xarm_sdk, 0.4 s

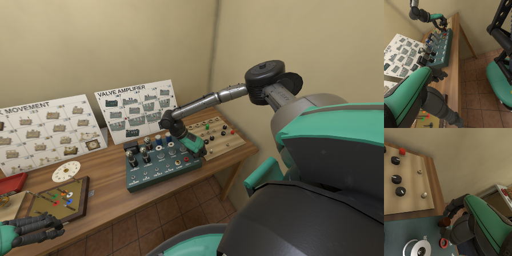R 354 -285 93, 1 0 -100, -78 -63 0, 27, tips 14 26 124, 24 67 125, 6 68 125, -10 40 66, -21 39 60. L 316 243 163, 0 0 -100, -26 97 0, 96, tips 15 12 123, 21 -106 124, 4 -106 125, -13 -107 122, -28 -104 102. Base. Head -37 42. Camera 74 -50 589, 58 -45 -68, -60 -80 1
right.set_servo_cartesian([353.7, -285.1, 92.8, -179.9, -0.4, -51.0])
right.set_gripper_position(236)
right.move_thumb(14.4, 26.0, 123.9)
right.move_index(24.1, 67.3, 125.1)
right.move_middle(6.2, 67.9, 124.7)
right.move_ring(-9.9, 40.2, 66.1)
right.move_little(-21.4, 38.8, 59.6)
left.set_servo_cartesian([315.9, 242.7, 162.5, -179.9, -0.1, -165.1])
left.set_gripper_position(850)
left.move_thumb(15.1, 12.0, 123.1)
left.move_index(21.1, -105.7, 124.2)
left.move_middle(4.0, -106.2, 125.3)
left.move_ring(-12.5, -106.9, 121.5)
left.move_little(-28.1, -104.4, 102.2)
base.move(0.0, 0.0, 0.0)
head.move(-36.9, 42.0)

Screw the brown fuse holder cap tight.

right.set_servo_cartesian([353.8, -285.3, 92.7, -179.9, -0.5, -51.1])
right.set_gripper_position(147)
right.move_thumb(15.4, 30.0, 123.9)
right.move_index(24.1, 61.4, 125.1)
right.move_middle(6.2, 61.9, 124.8)
right.move_ring(-9.9, 40.1, 65.9)
right.move_little(-21.2, 38.7, 59.5)
left.set_servo_cartesian([315.8, 242.7, 162.7, -179.9, -0.1, -165.1])
